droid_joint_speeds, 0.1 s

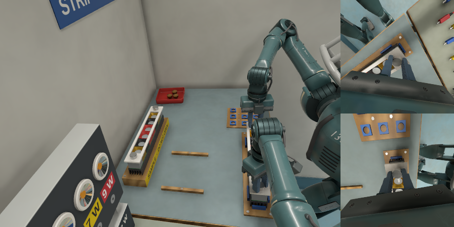R joints 147 46 -125 131 -55 77 154, 306 -176 92, 0 -1 -100, -100 -8 0, 25. L joints 106 41 -81 124 -69 99 -146, 325 126 92, 0 0 -100, 79 61 0, 25. Torso joints 221. Base. Camera 440 645 715, 19 -81 -56, -98 -15 -12

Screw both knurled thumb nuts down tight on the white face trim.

[0.00, 0.00, 0.00, 0.00, 0.00, 0.00, 0.00, 0.68, 0.00, 0.00, 0.00, 0.00, 0.00, 0.00, 0.00, 0.67, 0.000, 0.000, 0.000, 0.00]
